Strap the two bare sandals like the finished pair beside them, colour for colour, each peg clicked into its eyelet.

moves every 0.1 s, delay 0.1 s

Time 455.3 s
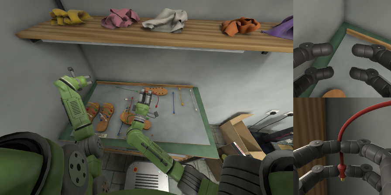C552 R504605350526470592508595529000t519493630i518504631m482510629r482489629e547634247 L391618384470558576593500537022t518519630i518481630m482481631r482518630e439616275

Rt499525476i500464459 B500477500
hold
hold
Rt501526477
Ri500464460
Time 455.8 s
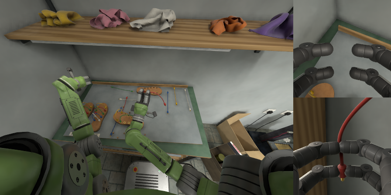C552 R502605350526470592508595529000t518492630i518503631m482510629r482489629e548634248 L389619384470558576593500537022t518519630i518481630m482481631r482518630e441616275

hold
hold
Ri500464459
hold
hold
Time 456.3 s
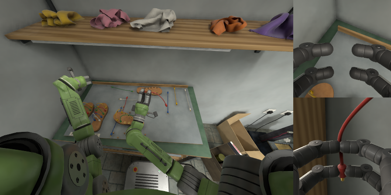C552 R502605350526470592508595529000t519492631i518503631m482510629r482489629e547634248 L389618384470557576593500537022t518519630i518481630m482481631r482518630e440616275

hold
hold
hold
hold
hold
